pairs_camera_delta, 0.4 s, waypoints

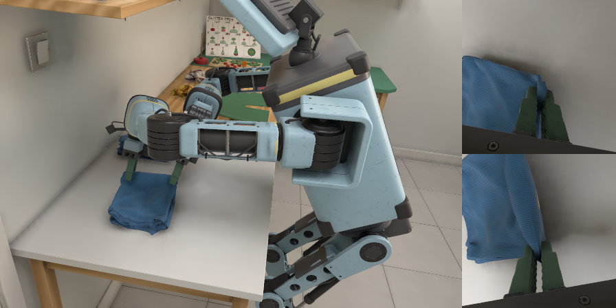R -178 81 1119, -38 90 19, 3 -19 98, 8. L -315 68 1117, -27 95 18, 2 -18 98, 7. Base. Camera 691, 9 -87 -49

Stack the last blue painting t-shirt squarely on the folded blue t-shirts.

R: position x=+12 y=-101 z=-77 rotation rx=+27.1 ry=+2.7 rz=-0.1 grip=-3 | L: position x=+11 y=-100 z=-78 rotation rx=+26.9 ry=+2.7 rz=-0.3 grip=-3 | base forward=+0 left=+0 turn_left=+0.0
